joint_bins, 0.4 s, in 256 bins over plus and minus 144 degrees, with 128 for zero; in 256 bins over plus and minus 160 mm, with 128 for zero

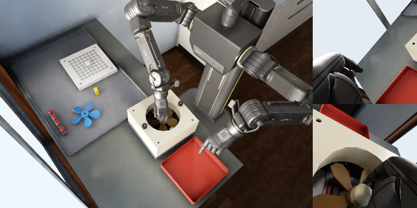R joints 120 14 -126 106 87 -26 41, 479 61 118, -1 -2 -100, 58 82 -2, 25, tips 13 13 105, 12 65 106, 5 36 60, -8 34 52, -18 33 47. L joints 143 70 -123 107 99 -67 20, 502 323 289, 0 0 -100, -97 26 0, 61, tips 13 11 103, 13 -89 104, 5 -36 63, -8 -33 56, -18 -33 50. Torso joints 625. Base. Camera 920 417 1138, -39 -36 -85, -73 68 5

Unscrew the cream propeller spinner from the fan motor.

123 123 137 127 122 97 166 81 128 128 128 128 128 128 128 128 128 128 128 130 128 128 130 128 128 128 128 128 128 128 192 128 128 128 128 128 128 128 128 128 128 128 128 128 128 128 127 128 128 128
